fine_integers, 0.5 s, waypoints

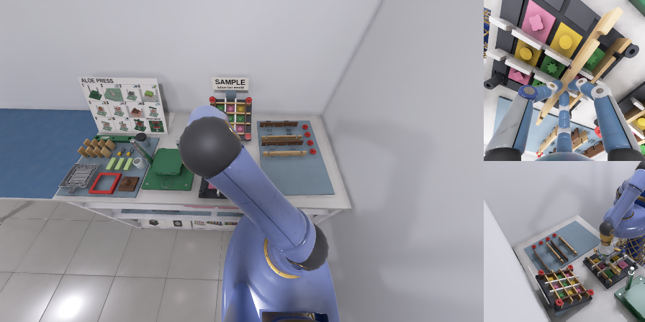R 425 239 92, -2 -1 -100, 100 0 -2, 11, tips 0 -12 147, 12 7 147, -12 7 147. Base. Head 1 57. Camera 11 153 735, 54 1 -84, 2 -100 0
42546,23925,9198,-22136,-22203,347,1067,0,-1175,14675,1224,703,14693,-1242,675,14713,0,0,0,244,9945

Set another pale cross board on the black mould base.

42566,23952,7960,-22156,-22199,366,0,0,92,14038,691,-387,14204,-689,-440,14209,10,-16,0,237,9940
